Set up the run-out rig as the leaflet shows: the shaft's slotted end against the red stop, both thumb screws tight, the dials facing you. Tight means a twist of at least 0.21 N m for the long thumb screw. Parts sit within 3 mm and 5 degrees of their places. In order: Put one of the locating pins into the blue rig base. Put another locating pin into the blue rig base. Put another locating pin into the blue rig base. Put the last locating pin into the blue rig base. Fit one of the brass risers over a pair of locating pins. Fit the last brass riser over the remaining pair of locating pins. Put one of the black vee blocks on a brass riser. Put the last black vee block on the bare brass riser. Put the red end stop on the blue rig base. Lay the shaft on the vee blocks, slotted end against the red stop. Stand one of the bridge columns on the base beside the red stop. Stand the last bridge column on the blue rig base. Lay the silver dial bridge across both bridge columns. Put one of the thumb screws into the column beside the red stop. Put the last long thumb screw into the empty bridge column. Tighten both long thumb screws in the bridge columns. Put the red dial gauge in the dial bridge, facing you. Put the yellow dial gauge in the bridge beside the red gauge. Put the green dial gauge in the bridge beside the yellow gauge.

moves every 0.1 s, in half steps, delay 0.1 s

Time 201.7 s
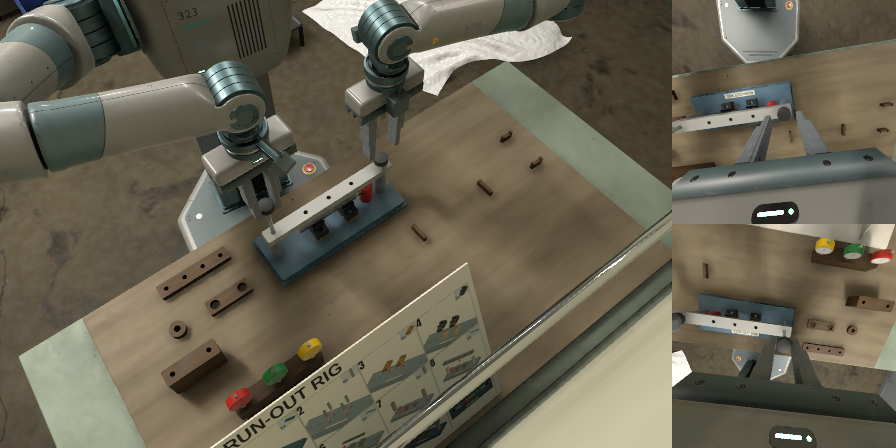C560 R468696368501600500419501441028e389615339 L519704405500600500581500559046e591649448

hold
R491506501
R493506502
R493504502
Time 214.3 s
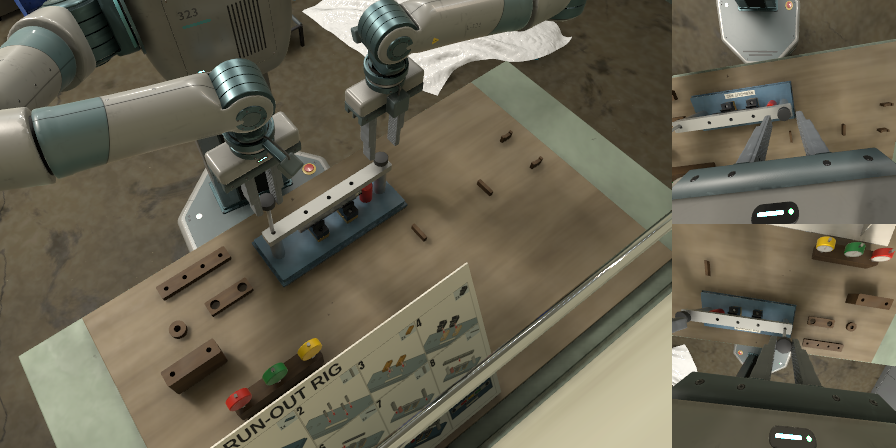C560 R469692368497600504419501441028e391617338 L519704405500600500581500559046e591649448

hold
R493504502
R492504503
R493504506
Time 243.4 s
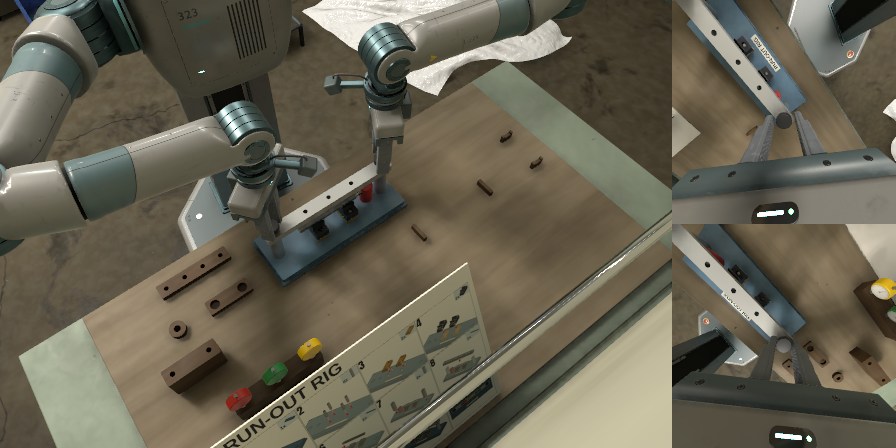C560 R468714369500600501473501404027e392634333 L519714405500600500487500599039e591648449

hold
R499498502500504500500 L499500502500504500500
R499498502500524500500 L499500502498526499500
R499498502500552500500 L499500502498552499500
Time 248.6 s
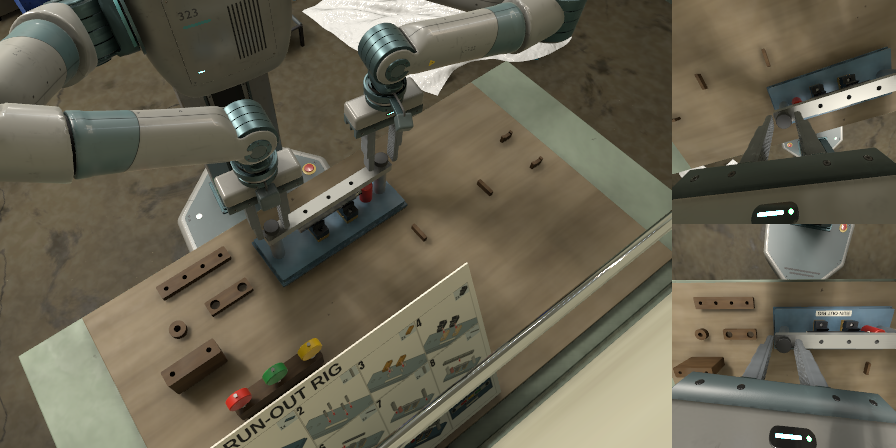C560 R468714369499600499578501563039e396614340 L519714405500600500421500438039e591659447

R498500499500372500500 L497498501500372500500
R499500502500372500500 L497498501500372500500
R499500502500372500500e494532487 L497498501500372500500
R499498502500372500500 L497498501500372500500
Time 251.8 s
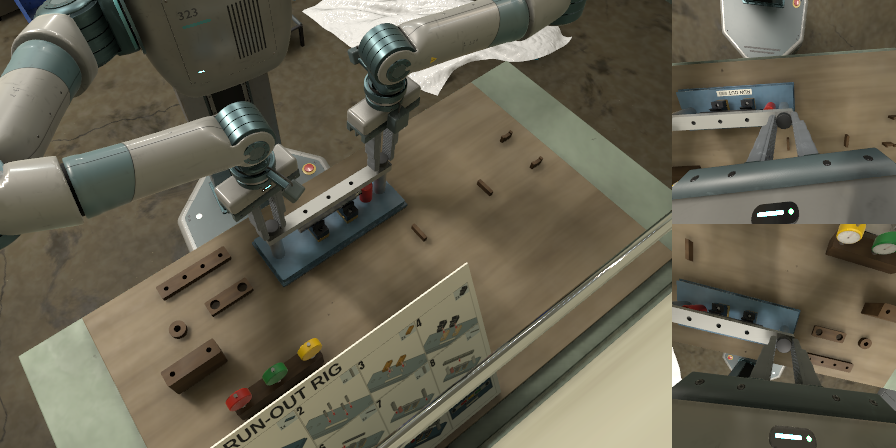C560 R468714369501600500413501450027e392632334 L519714405500600500587500549027e591652448

R499498502500630500500 L497500501500628500500
R499498502500628500500e503474508 L497500501500628500500
R499498502500628500500 L497500501500628500500
R499498502500628500500 L497500501500630500500
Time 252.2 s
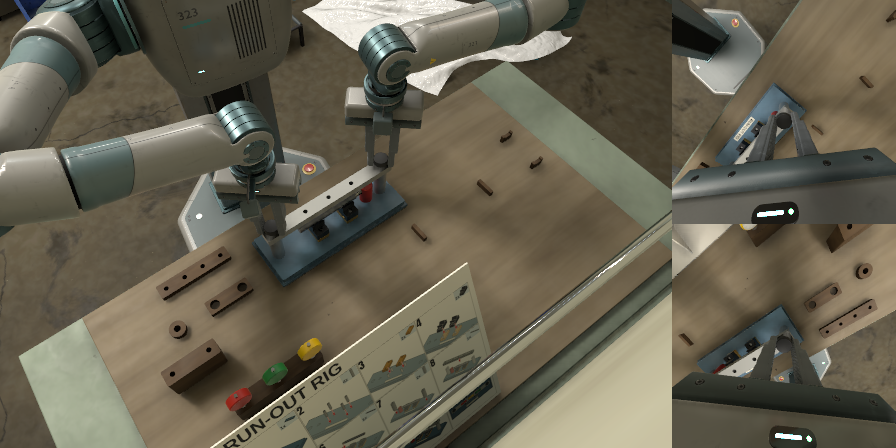C560 R468714369501600500404501529027e393627335 L519714405500600500595500470027e591654448

R499498502500630500500e506478507 L497500501500630500500e500508500
R499498502500630500500 L497500501500628500500
R497498501500628500500 L497500501500628500500
R497498501500628500500e507476509 L497500501500628500500
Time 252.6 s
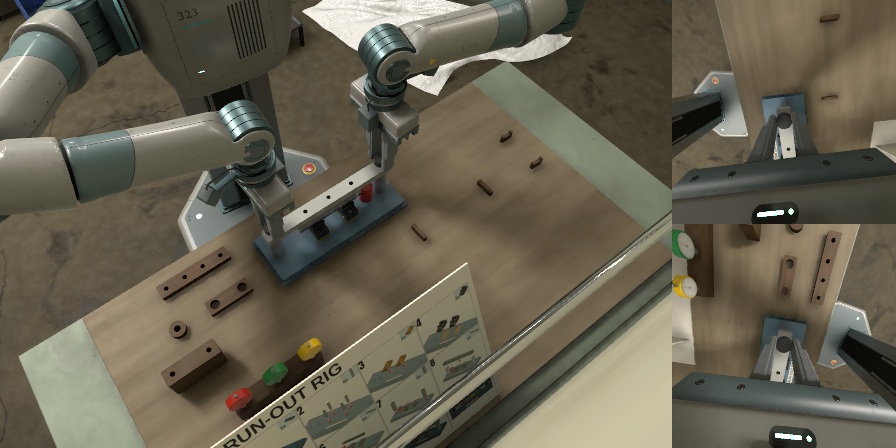C560 R468714369500600499456501590027e394623336 L519714405500600500543500410027e591655448

R497498501500628500500 L497500501500628500500
R497498501500630500500 L497500501500628500500
R497498501500630500500e508474512 L497500501500628500500
R497498501500628500500 L497500503500630500500
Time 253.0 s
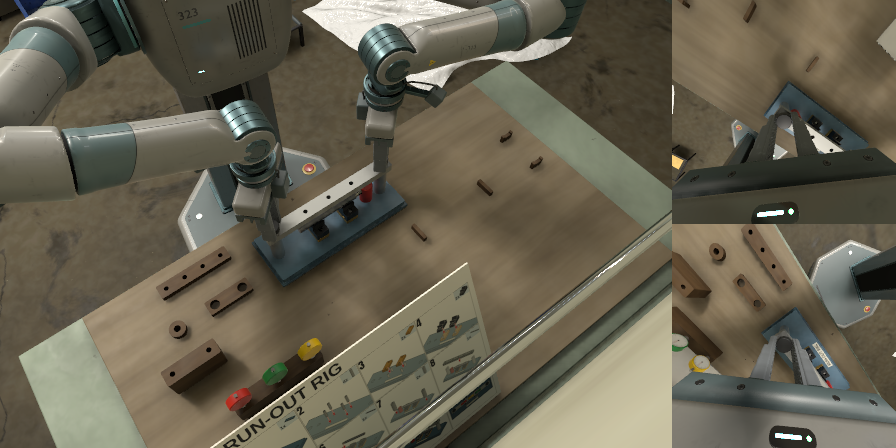C560 R468714369500600499536501593027e395618338 L519714405500600500464500407027e591658447

R497498501500628500500 L497500503500630500500
R497498501500628500500e511470515 L497500503500628500500e500508500
R497498501500630500500 L497500503500628500500
R497498501500630500500 L497500503500628500500
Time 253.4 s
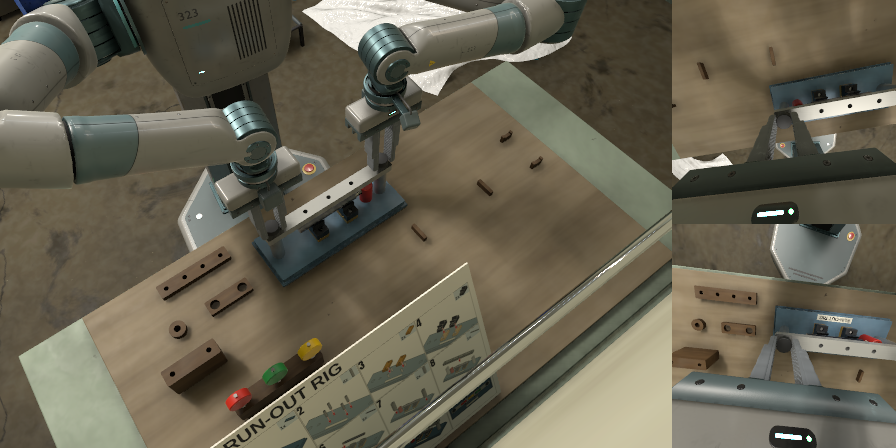C560 R468714369499600500593501538027e396612341 L519714405500600500407500462027e591659447

R497498501500628500500 L497500503500628500500
R497498503500628500500e514466520 L497500503502628501500
R497498503500628500500 L497500503501628498500
R499498504500618500500 L499500504501618498500
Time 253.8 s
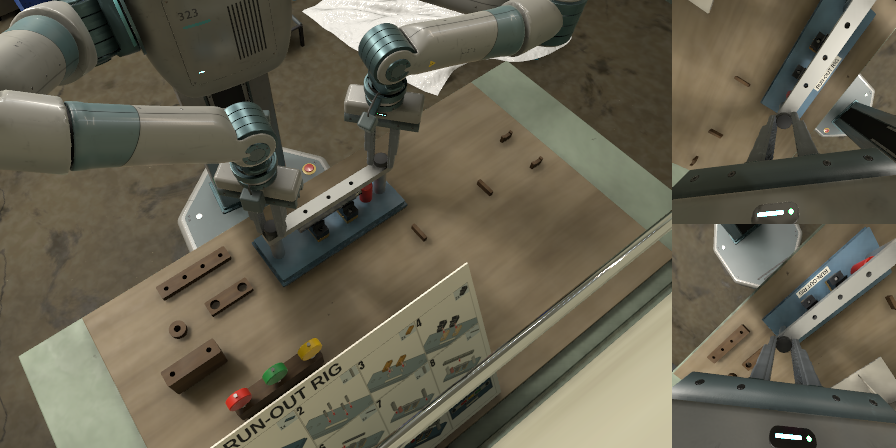C560 R468714369499600501591501458027e398606345 L519714405500600500409500541027e591661447

R499498504499598502500 L499500504500598500500
R499498504499568502500 L499500502500568500500
R499498502500536500500 L499500502500536500500
hold
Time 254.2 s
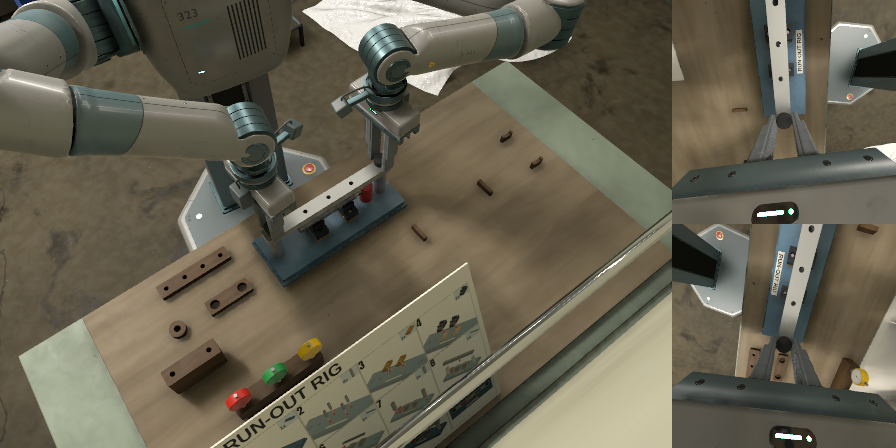C560 R468714369499600500561501421027e400602347 L519714405500600500439500579027e591663447

R497498501500502500500
hold
hold
R499498504500500500512 L499500504500500500512
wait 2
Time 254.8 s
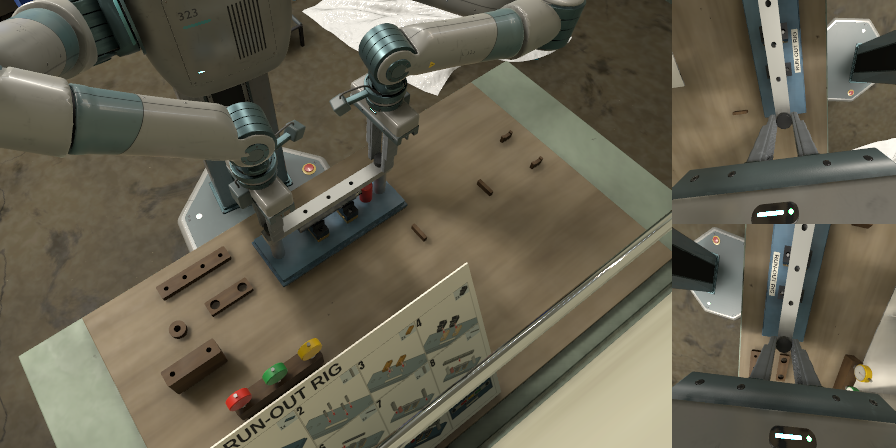C560 R468714369499600501560501420039e400602347 L519714405500600500440500580039e591663447

L497498501
R498500499500486500500 L498498499501486498500
R498500499500462500500 L498498499501462498500
R498500499500430500500 L497498501500432500500e498488499
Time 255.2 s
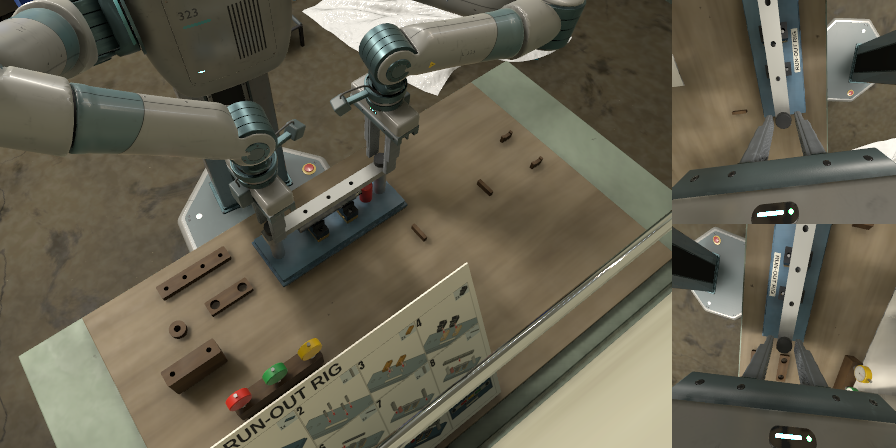C560 R468714369499600501564501423039e400603347 L519714406500600500436500577039e591663446

R497498501500402500500 L497498501500402500500
R497498501500384500500e491534479 L497496501500382500500
R497498501500374500500 L499498502500374500500
R497498501500372500500 L499498502498372499500
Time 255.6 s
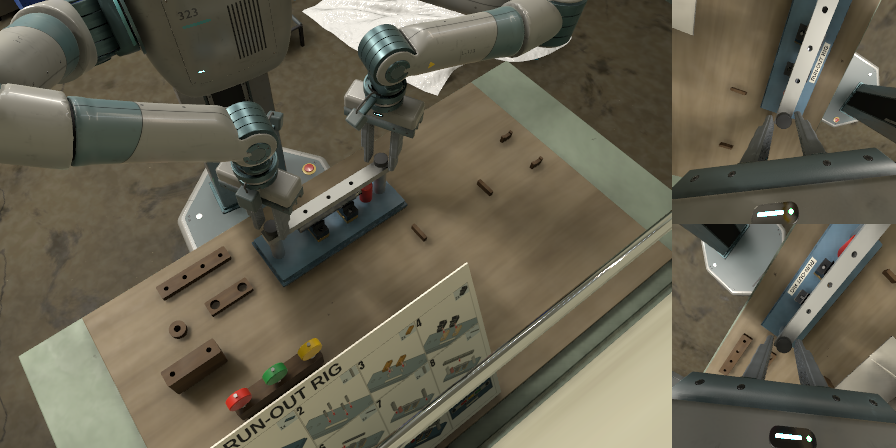C560 R468714369499600500597501475039e398608343 L519714405500600500403500525039e591661447

R499498502500372500500e490534481 L499498502498372499500
R497500501501372498500 L497498501500372500500
R497500501500372500500 L497498501500372500500
R499500502500372500500e493532485 L497498501500372500500
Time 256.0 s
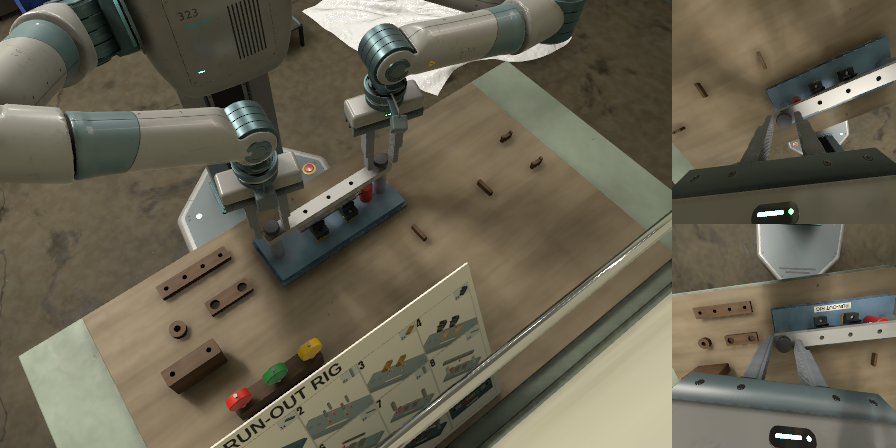C560 R468714369499600500584501554039e396615340 L519714405500600500416500446039e591659447

R500498500500372500500 L497498501500372500500
R499498502500372500500e495524490 L499498502500372500500e501486503
R499498502501372498500 L499498502500372500500
R497500501500372500500 L497498501500372500500
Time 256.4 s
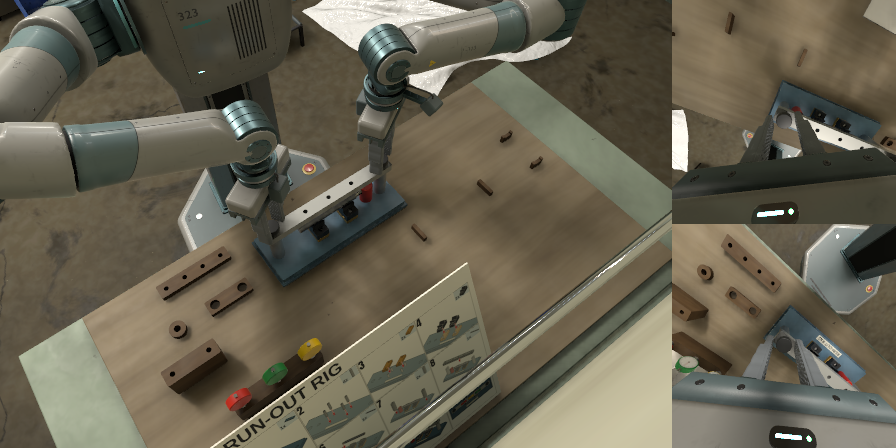C560 R469714369500600499519501598039e395619338 L519714405500600500481500402039e591657448

R497500501500372500500 L497498501500372500500
R497500501500372500500e494528489 L497498501500372500500
R499498502500372500500 L499498502500370500500
R499498502500372500500 L499498502500370500500
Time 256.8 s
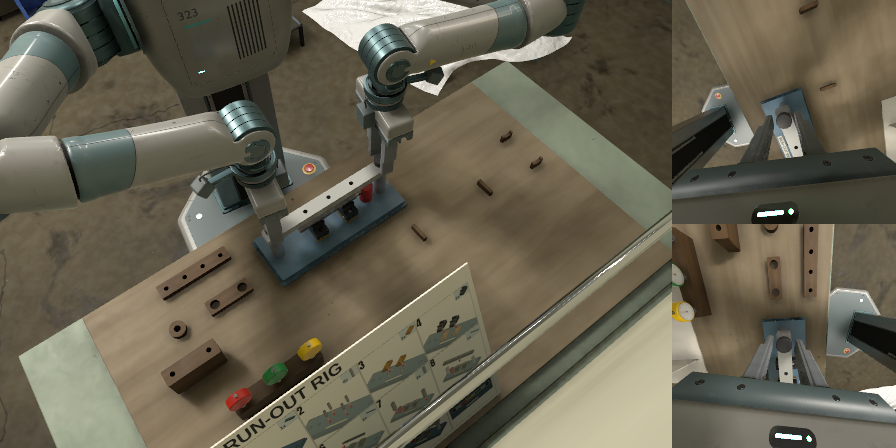C560 R468714368501600499441501581039e393624336 L519714405500600500559500419039e591655448

R499498504500370500500e497526492 L497498501500372500500
R497498501500372500500 L497498501500372500500e498486499
R497498501500372500500 L497498501500372500500
R497500501500372500500 L499498502500372500500
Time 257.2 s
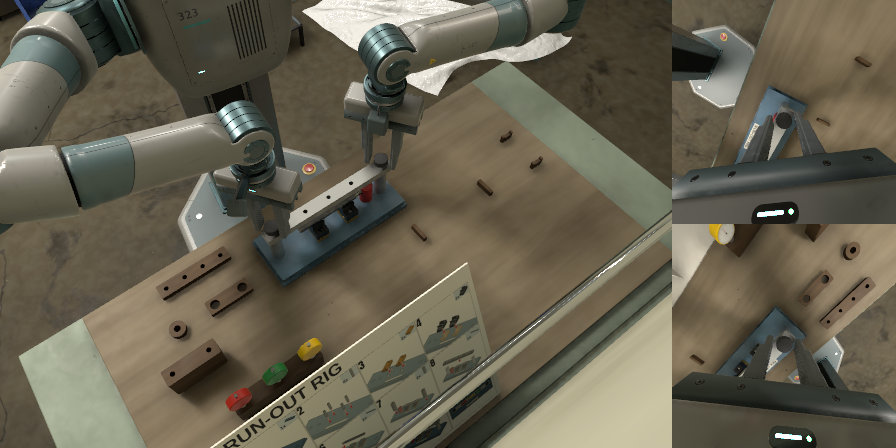C560 R468714369501600500401501513039e392629334 L519714405500600500599500488039e591653448

R499500502500372500500e500524494 L497498501500372500500
R497500501500372500500 L497500501500372500500
R499498502500372500500 L497500501500372500500
R497498501500372500500e502522494 L499498502500372500500
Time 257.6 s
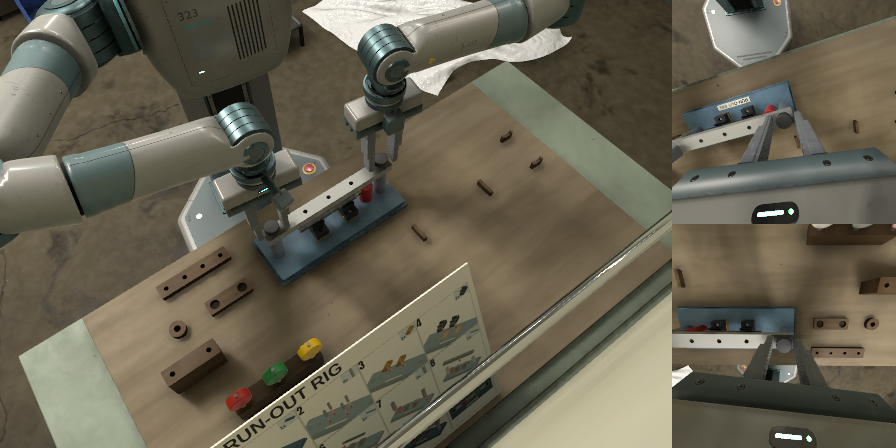C560 R468714369501600501423501436039e392633333 L519714405501600500577500564039e591652448

R499498502500372500500 L499498502500372500500
R497498501498382499500 L499498502500382500500
R497500501498402499500e503512499 L497498501498402499500
R499498502500432500477 L497498501498432499477e501490503
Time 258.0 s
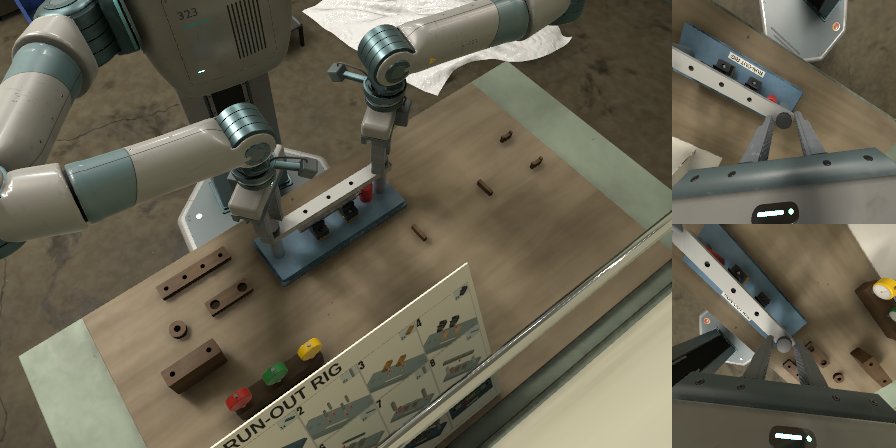C560 R468714369500600501490501401039e392637332 L519714405500600501510499599039e591650448

R499498502500464500500 L497498503499464502500
hold
L499498502500498500500
R499498502500514500500 L499498502500514500500
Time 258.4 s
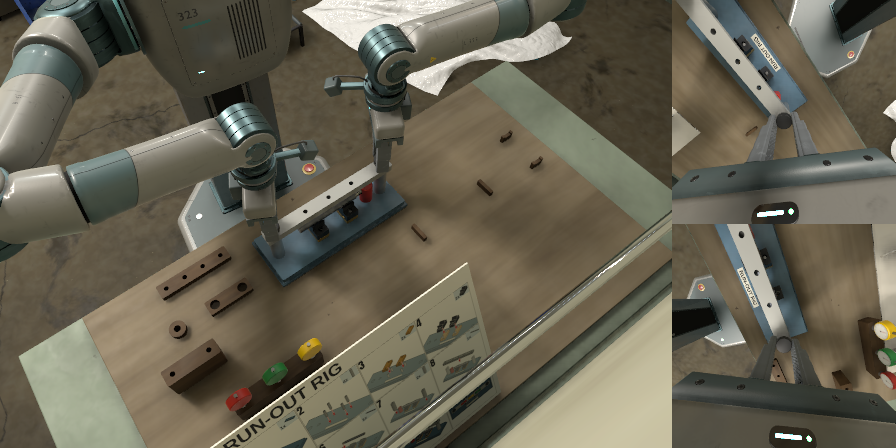C560 R468714369500600501513501401028e392636333 L519714405500600500487500599027e591649449

R499498502500538500500 L499498502500538500500
R499498502500570500500 L499498502500570500500
R499498502500598500500 L499498502500598500500
R499498502500618500500e500482504 L499498502500618500500
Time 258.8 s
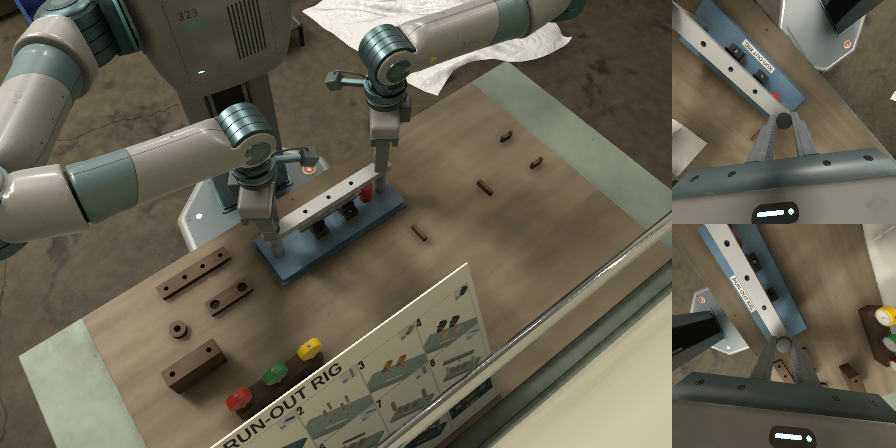C560 R468715369500600501483501401027e392636333 L519714405500600500517500599027e591650449

R499498502500626500500 L497498501500626500500
R499498502500628500500 L497498501500628500500
R499498502500628500500e502482505 L497498501500628500500e499508497
R499498502500628500500 L497498501500628500500
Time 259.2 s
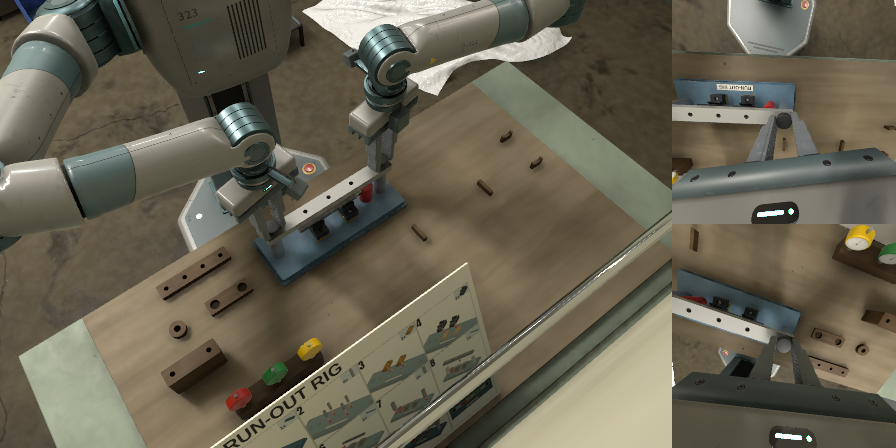C560 R468715369500600501418501442027e392632334 L519715405500600500582500558027e591652448

R499498502500628500500 L497498501500628500500
R499498502500628500500e504478506 L497498501500628500500
R499498502500628500500 L497498501500630500500
R499498502500628500500 L497498501500630500500
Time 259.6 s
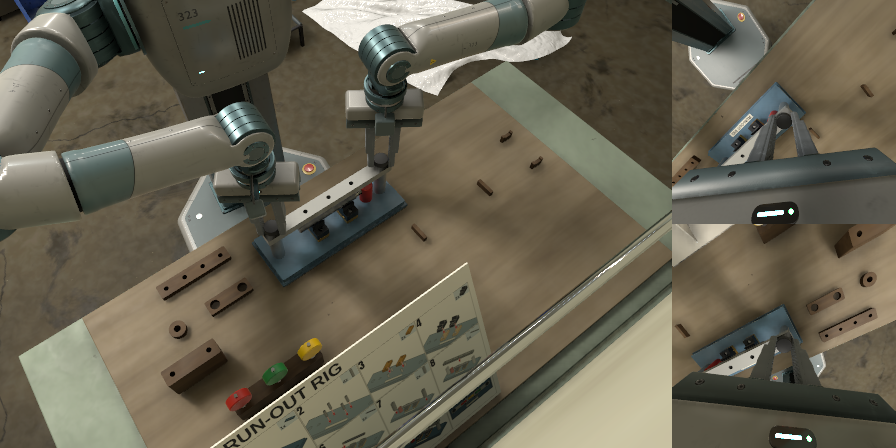C560 R468715369501600500402501520027e392628335 L519715405500600500598500480027e591654448

R499498502500628500500e508478507 L497498501500628500500
R497498501500628500500 L497498501500628500500
R497498501500628500500e507474509 L497498501500628500500
R497498501500628500500 L497498501500628500500
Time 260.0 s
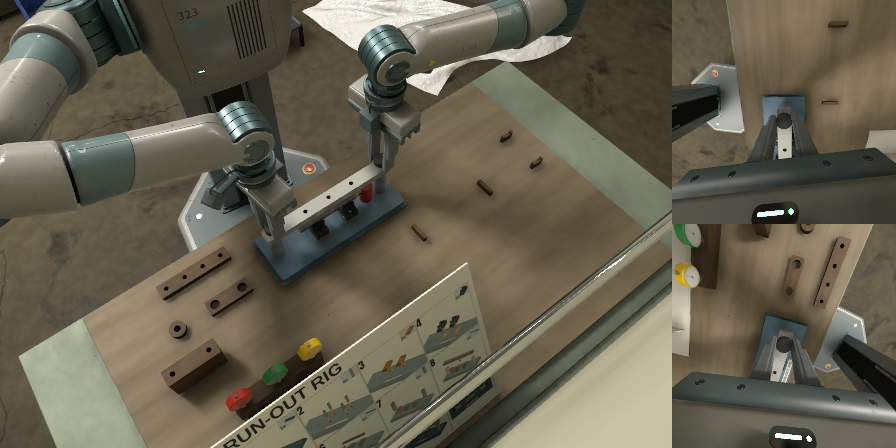C560 R468715369501600499447501585027e393623336 L519715405500600500552500415027e591656447

R497498501500628500500 L497498501500628500500e502508501
R497498501500628500500e508472512 L497498501500630500500
R497498501500630500500 L497498501500630500500
R497498501500630500500 L497498503500628500500
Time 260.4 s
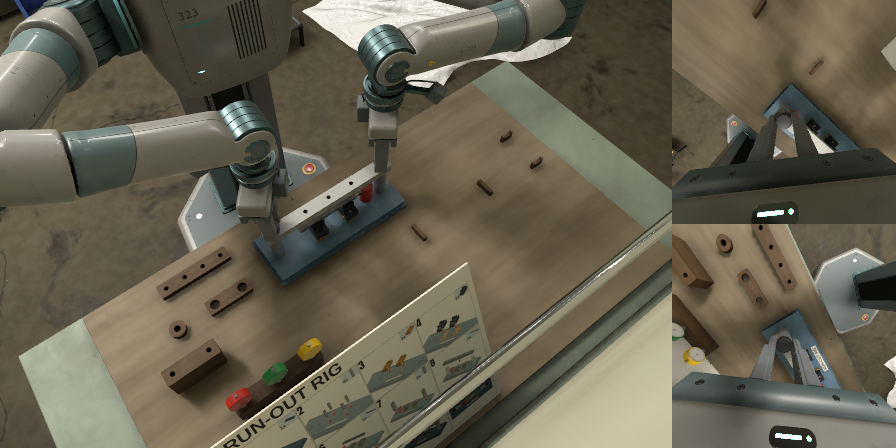C560 R468715369500600499526501597027e395618338 L519715405501600500473500404027e591658447

R497498501500628500500 L497498503500628500500
R497498501500628500500e510472512 L497498503500628500500
R497498503500628500500 L497498503500628500500
R497498503500628500500 L497498503502628501500
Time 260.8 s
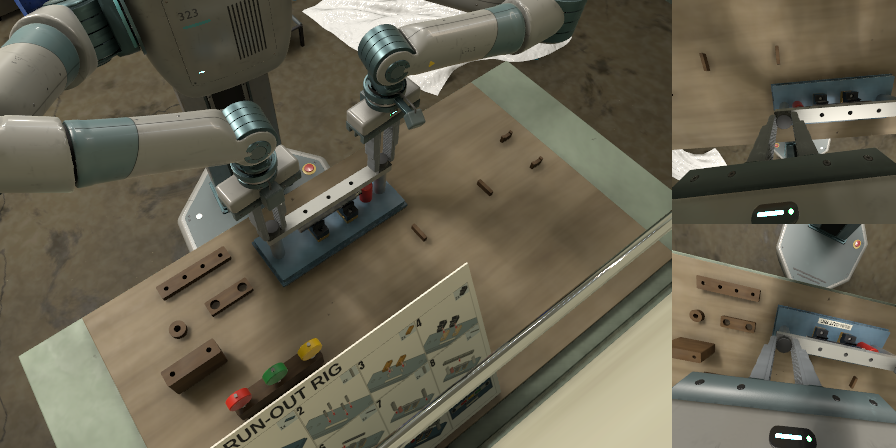C560 R468715369499600499588501547028e396613341 L519715405500600499412500453027e591660447

R497498503500628500500e511470517 L497498503502630501500e500508500
R497498503500628500500 L497498503500630500500
R499498504500628500500 L497498503500628500500
R499498504500618500500 L499498504500618500500
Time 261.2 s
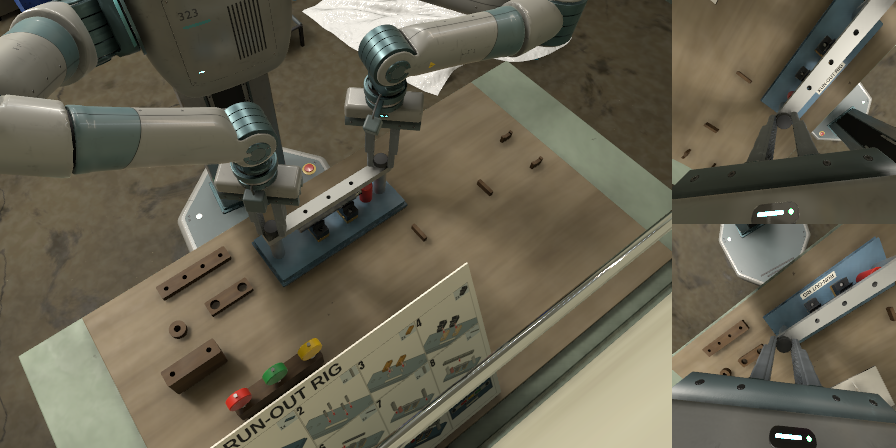C560 R468715369499600500595501468027e398607344 L519715405500600500405500533027e591661447

R499498504500598500500e513472518 L499498504501598498500
R499498504500568500500 L499498502501568498500
R499498504500536500500 L499498502500536500500
hold
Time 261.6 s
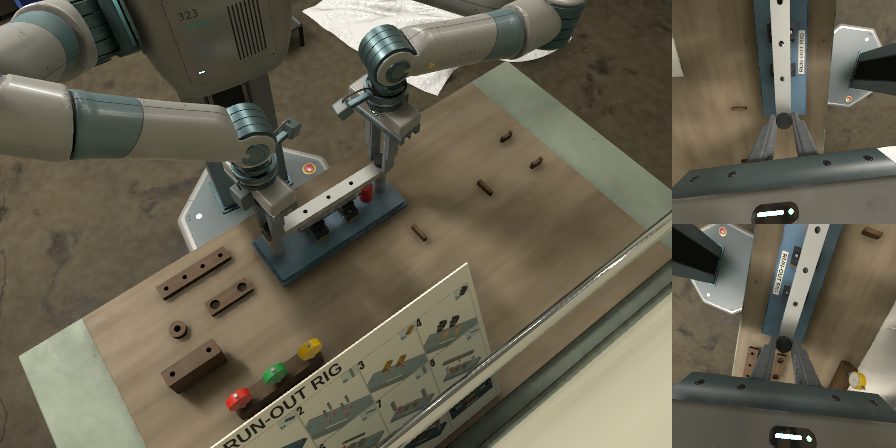C560 R468715369499600500563501422027e400603347 L519715405500600500438500578027e591663447

hold
hold
R499498504500498500512 L499498502500500500512
hold
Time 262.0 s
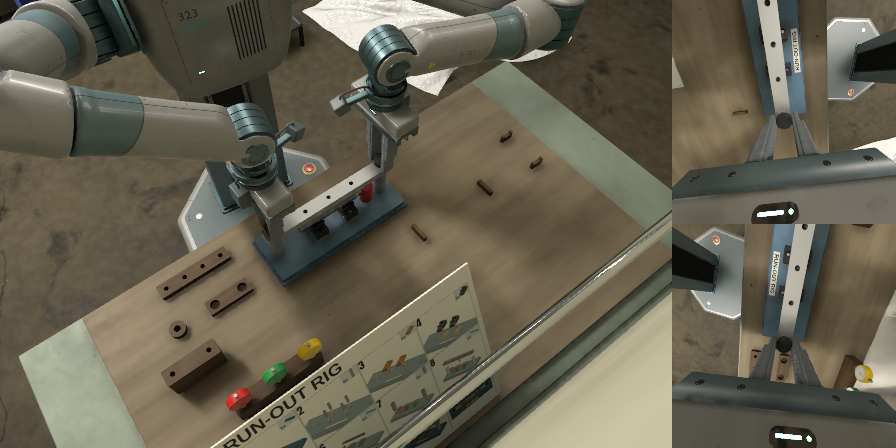C560 R468715369499600500560501420028e400602347 L519715405500600500440500580027e591663447

R499498502
L497498501
R498498499500496500500 L497498501500496500500
R498498499500476500500 L497498501501474498500
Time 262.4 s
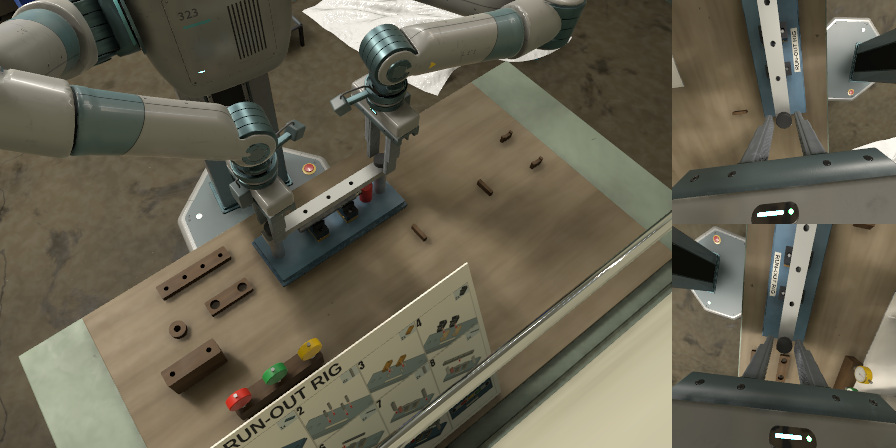C560 R468715369499600501561501421039e400603347 L519715405500600500440500580039e591663447

R497498501500448500500 L497498501501448498500
R497498501500416500500 L497498501500418500500
R497500501500390500500 L497498501500394500500e503492503
R497500501500378500500 L497498501500380500500
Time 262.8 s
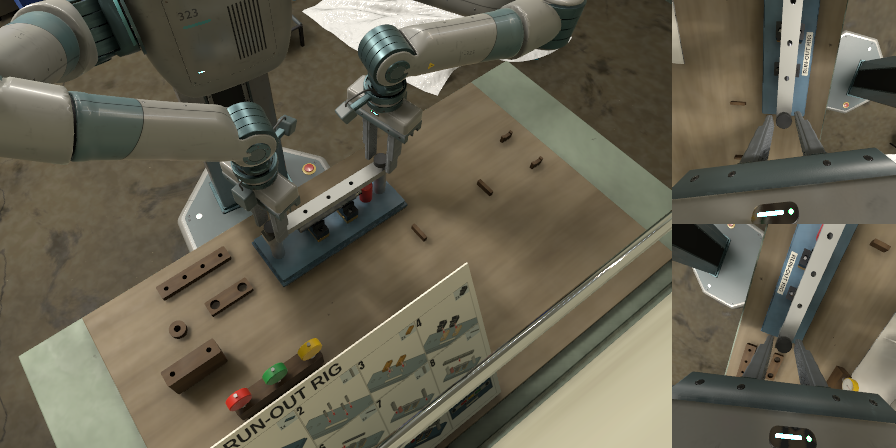C560 R468715369499600500586501448040e398607344 L519715405500600500415500553039e591662447

R497500501500372500500e491534479 L497498501500376500500
R499498502501372498500 L497498501498374499500
R499498502501372498500 L499498502498374499500
R499498502500372500500e491534484 L499498502500374500500
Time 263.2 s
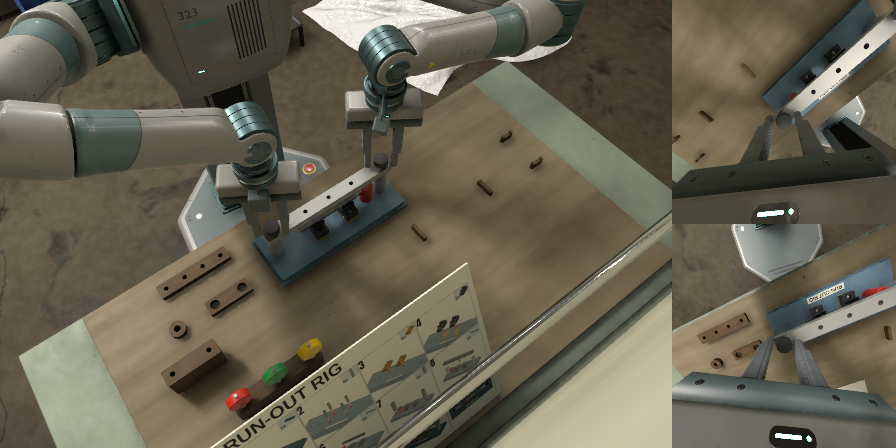C560 R468715369499600500596501526040e396613340 L519715405500600500403500477039e591660447

R497500501500372500500 L497498501500374500500e502488501
R498498499500372500500 L497498501500374500500
R497498501500372500500e492530486 L497498501500374500500
R499498502500372500500 L497500501500374500500
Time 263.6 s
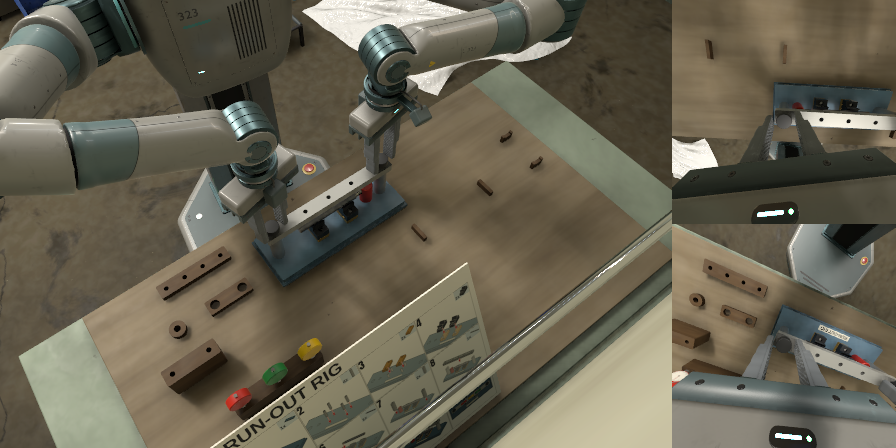C560 R468715369499600499547501588040e395619338 L519715405500600500449500414039e591658447

R499500502500372500500e494530487 L499498502500374500500
R499500502501372498500 L499498502500376500500
R497500501500372500500e493524491 L499498502500376500500
R497498501500372500500 L497498501500374500500
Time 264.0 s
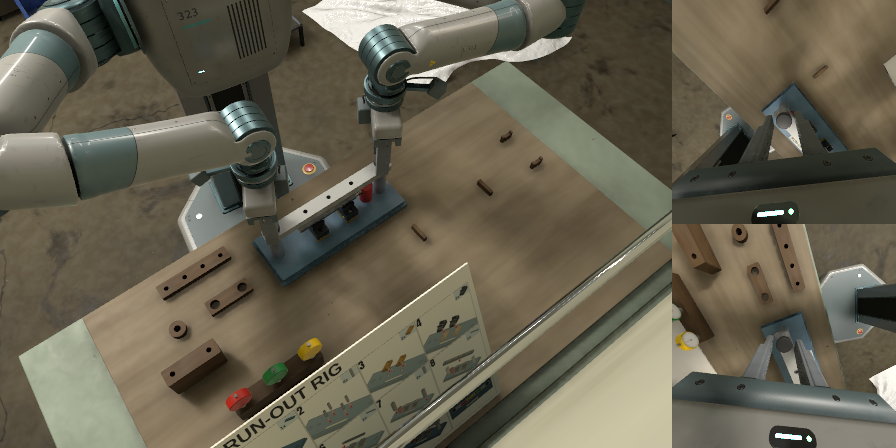C560 R468715369500600499468501595040e393624336 L519715405500600500526500403039e591657448

R499498502500372500500 L497498501500374500500
R499498502500372500500e495526492 L497498501500374500500e501486498
R499498502500372500500 L497498501500374500500
R497498501500370500500 L497498501500374500500
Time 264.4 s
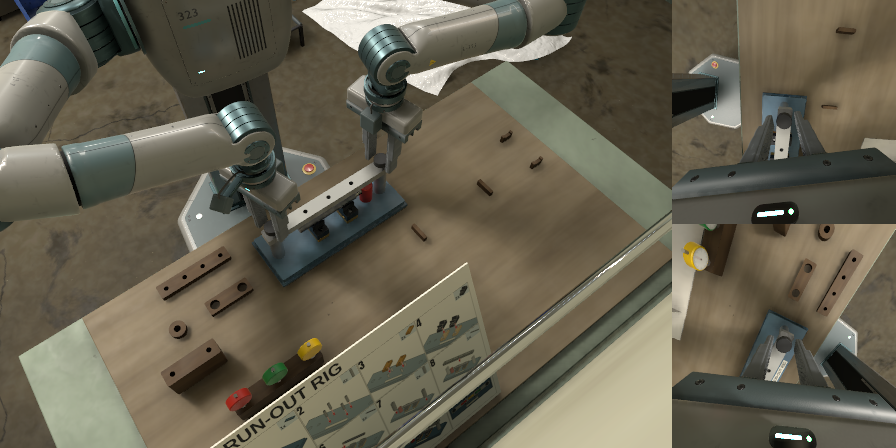C560 R469715369501600500409501542040e393628335 L519715405500600500587500451039e591654448

R497500501500370500500e498524493 L499498502500376500500
R499500502500372500500 L499498502500376500500
R499500502500372500500 L499498502500374500500
R499498502500372500500e500524494 L497498501500374500500
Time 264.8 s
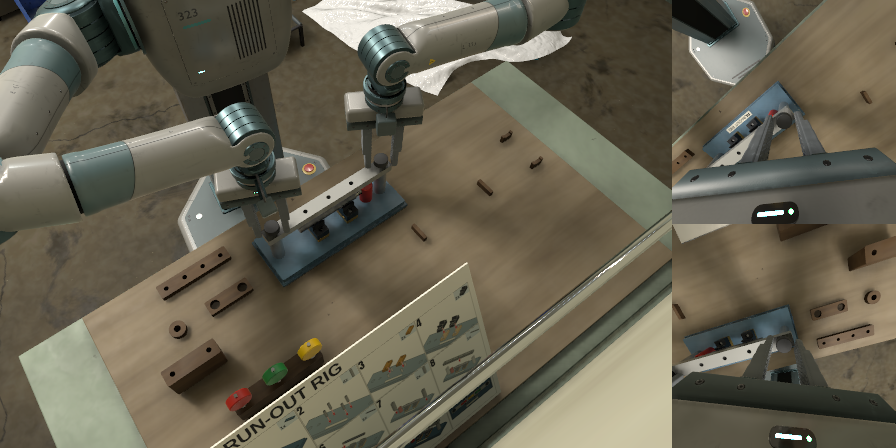C560 R468715369501600501408501462040e392632333 L519715405500600500596500528039e591653448

R497498501500372500500 L497498501500378500500
R497498501500372500500e501518496 L497498501500394500500
R497498501500376500500 L497498501500418500500
R497498501498392499500 L499498502500450500500
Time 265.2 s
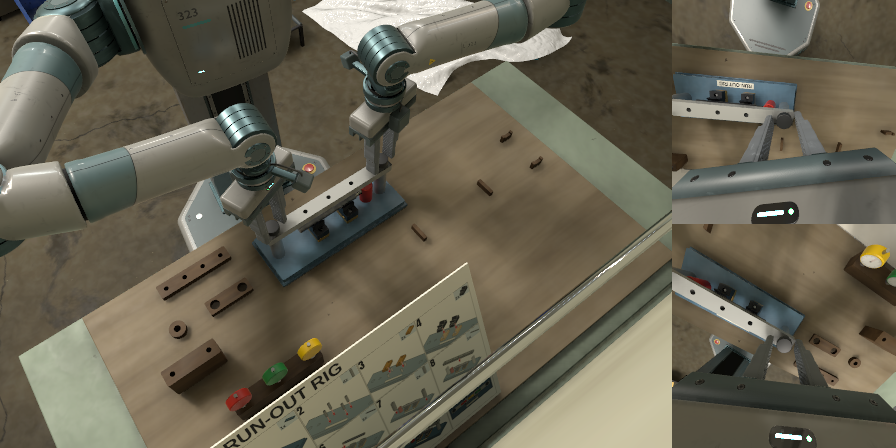C560 R468715369500600501464501407040e392636333 L519715405500600500553500585039e591651448

R499498502498416499477 L499498502500478500477
R499498502500448500500e503504499
hold
hold
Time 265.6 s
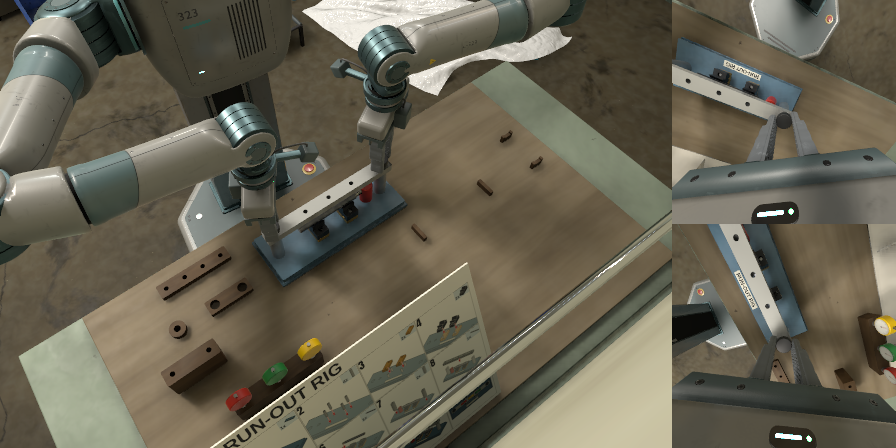C560 R468715369500600501512501401028e392637332 L519715405500600500539499592027e591651448

R497500503500504500500 L497498501498504499500
R497500503500526500500 L497498501498524499500
R497500501500552500500 L497498501500548500500e502500501
R499500502500584500500 L497498501499578502500
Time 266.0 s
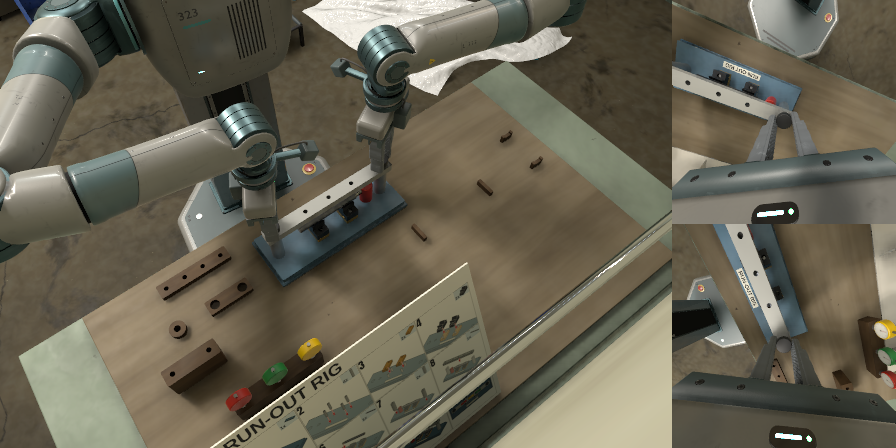C560 R468715369500600501504501400027e392636333 L519715405501600500547500588027e591651448

R499500502500608500500 L497498501499600502500
R499500502500622500500e500482504 L497498501500614500500
R499500502500626500500 L497498501500618500500
R499500502500626500500 L497498501500618500500
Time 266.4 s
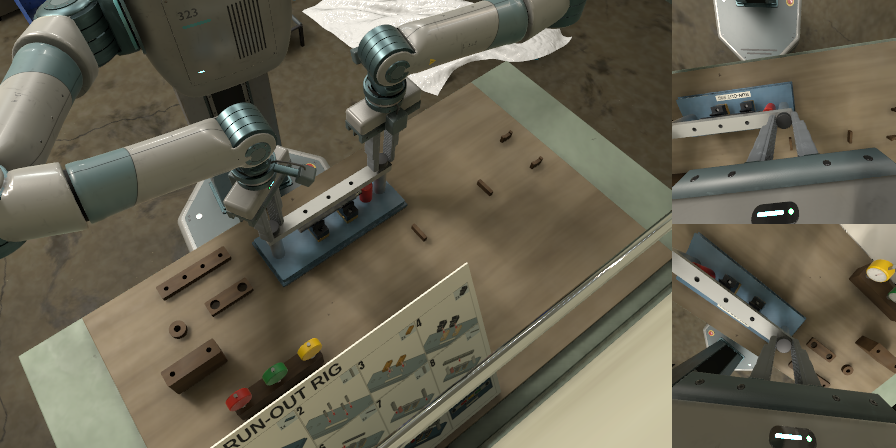C560 R468715369500600501441501420027e392633333 L519715405500600500590500544027e591653448

R499500502500626500500e501486503 L497500501500618500500
R499500502500626500500 L497500501500618500500
R499500502500626500500e504478506 L497500501500618500500
R499500502500626500500 L497500501500618500500e502508501
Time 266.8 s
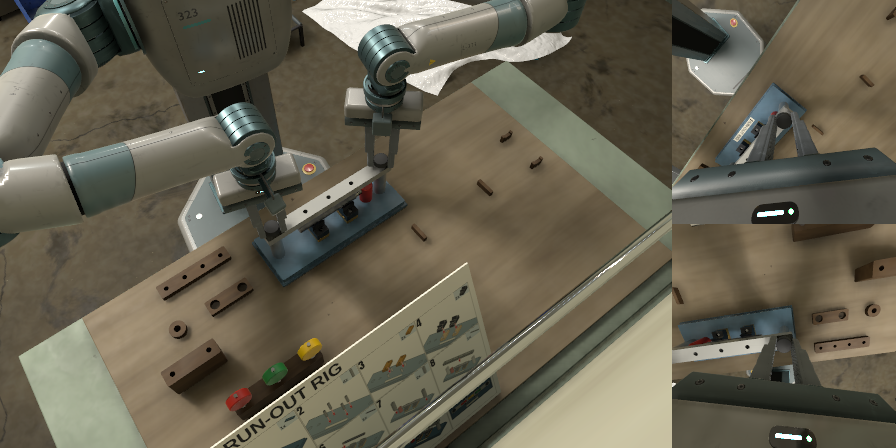C560 R468715369501600500401501487027e392630334 L519715405500600500596500471027e591655448

R499500502500626500500 L497500501500618500500
R499500502500626500500 L497500501500618500500
R499500502500626500500e506482507 L497500501500618500500
R499500502500626500500 L497500501500618500500
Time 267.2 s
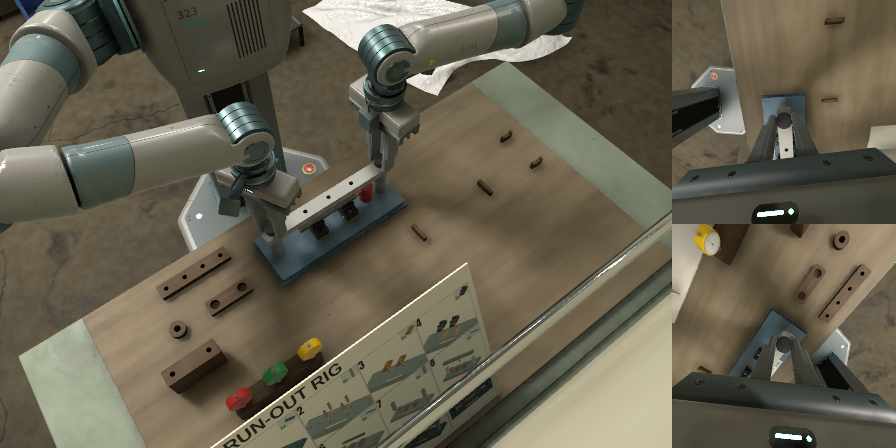C560 R468715369501600500422501562027e393626335 L519715405500600500550500413027e591656448

R499500502500626500500e507476509 L497500501500618500500
R499500502500628500500 L497500501500618500500
R499500502500628500500 L497500501500616500500
R499500502500626500500e509476510 L497500501500600500500
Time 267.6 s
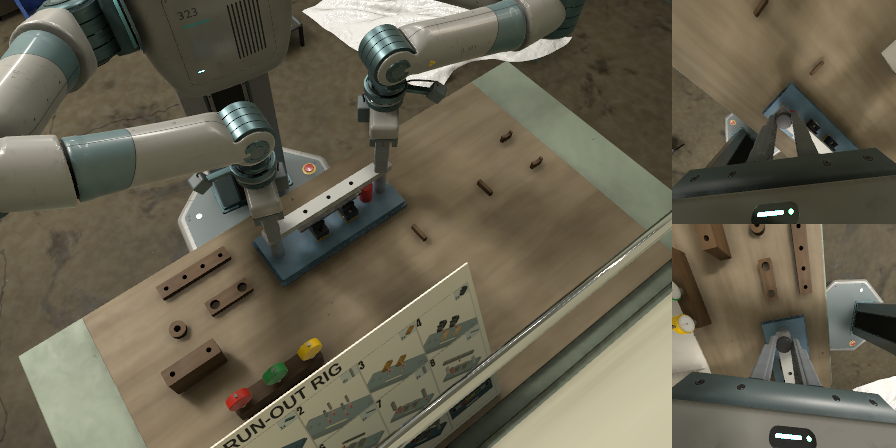C560 R468715369500600499491501600027e394621337 L519715405500600500477500403027e591658448

R497500501500622500500 L497500501500578500500
R497500501500606500500 L497500501500548500500
R497500501500584500500
R497500501500550500500
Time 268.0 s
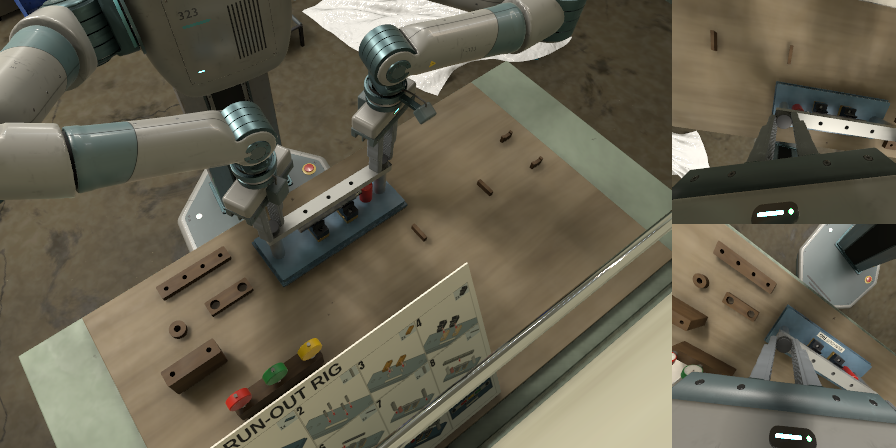C560 R468715369500600499559501581027e395617339 L519715405500600500438500422027e591659448

R497498501500498500500 L497498501500500500500
hold
hold
hold
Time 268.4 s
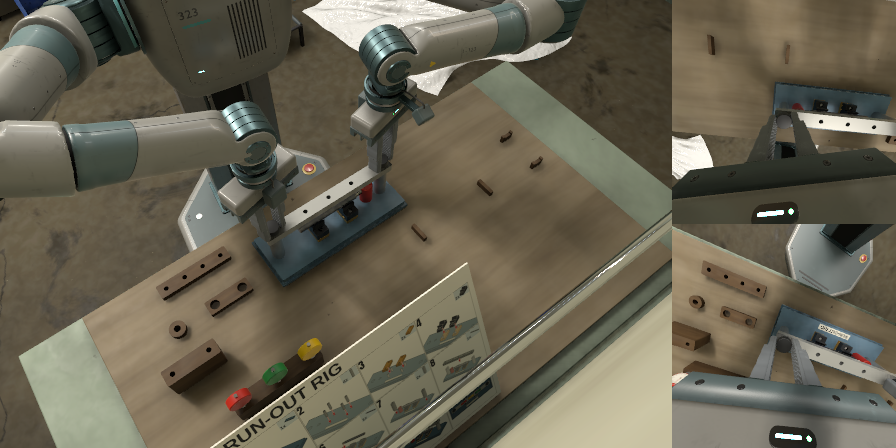C560 R468715369500600500564501577027e395618338 L519715405500600500437500423027e591659448

hold
R497498501500538500500 L497498501500538500500
R497498501500570500500e506484507 L497498501500570500500
R497498501500564500500 L497498501500564500500
